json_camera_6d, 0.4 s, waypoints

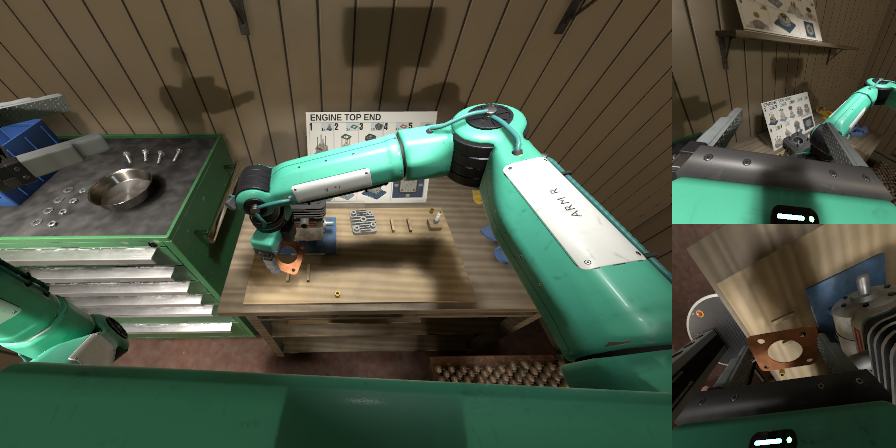R -129 69 602, 4 62 78, 23 -77 60, 88. L -335 -129 313, 64 -54 54, 76 56 -33, 110. Base. Head 2 50. Camera 641, 0 -64 -77
{"right": {"position": [-0.129, 0.069, 0.602], "rotation": [-0.971, -0.157, 0.179, 0.234, -0.769, 0.595], "gripper": 0.088}, "left": {"position": [-0.335, -0.129, 0.313], "rotation": [0.122, -0.623, -0.772, 0.757, 0.562, -0.334], "gripper": 0.110}, "base": [0.000, 0.000, 0.000], "head": [0.041, 0.878]}

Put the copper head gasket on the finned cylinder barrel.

{"right": {"position": [-0.112, -0.004, 0.545], "rotation": [-0.679, -0.459, 0.573, 0.725, -0.543, 0.424], "gripper": 0.084}, "left": {"position": [-0.334, -0.129, 0.313], "rotation": [0.123, -0.623, -0.773, 0.756, 0.563, -0.333], "gripper": 0.110}, "base": [0.000, 0.000, 0.000], "head": [0.041, 0.878]}
